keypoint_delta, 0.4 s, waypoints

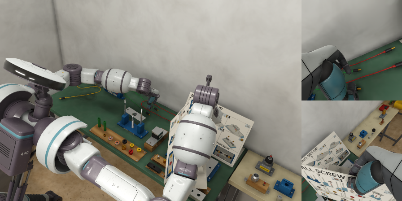R 275 865 959, -35 75 56, 86 49 -12, 0, tips 22 50 153, 30 66 153, 6 67 154. L 83 1250 1476, -2 100 -2, -42 -3 -91, 13, tips 24 -35 133, 26 -82 135, 9 -54 93. Base. Camera 2150, 4 63 77, 100 -6 0

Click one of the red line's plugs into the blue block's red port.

R501500500498498500498498500t509540479i498473485m501483491 L625522450498502503512500506t500500500i500500500m500500500 B500500500
